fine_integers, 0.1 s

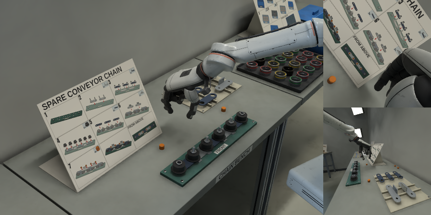R 493 448 117, 11 -14 -98, 82 57 1, 30, tips 22 31 176, 22 103 178, 9 62 105, -14 57 94, -30 55 84. Base. Camera -556 1233 968, 70 -47 -54, -54 -84 3
49266,44822,11706,13885,26338,-1050,3032,2156,3073,17634,2163,10297,17829,869,6172,10516,-1396,5722,9354,-3048,5512,8448,0,0,0

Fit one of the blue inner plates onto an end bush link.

53692,41886,11412,14434,25973,-1054,3043,2148,3086,17634,2103,10293,17822,861,6196,10554,-1403,5739,9280,-3039,5543,8420,0,-5,-1
